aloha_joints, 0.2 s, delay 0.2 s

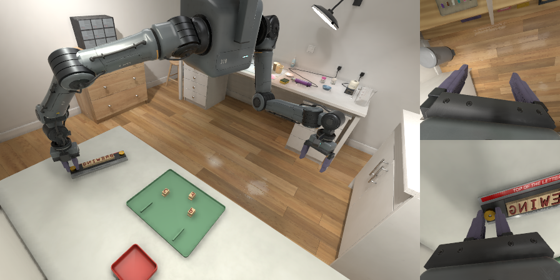R joints -48 76 -81 66 40 9 110, -214 -664 838, 0 0 -100, 25 97 0, 25. L joints 15 -6 -11 94 11 -104 80, 520 125 977, 8 -12 -99, -98 19 -10, 94. Torso joints 645. Base. Camera 643 -690 1580, -53 57 -63, 67 73 10
[0.268, -0.109, -0.190, 1.633, 0.188, -1.822, 1.399, 1.00, -0.842, 1.334, -1.418, 1.152, 0.705, 0.159, 1.917, 0.26, 0.645, 0.000, 0.000, 0.000]

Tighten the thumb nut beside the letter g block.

[0.268, -0.109, -0.190, 1.633, 0.188, -1.822, 1.399, 1.00, -0.891, 1.333, -1.348, 1.158, 0.685, 0.168, 2.286, 0.20, 0.645, 0.000, 0.000, 0.000]
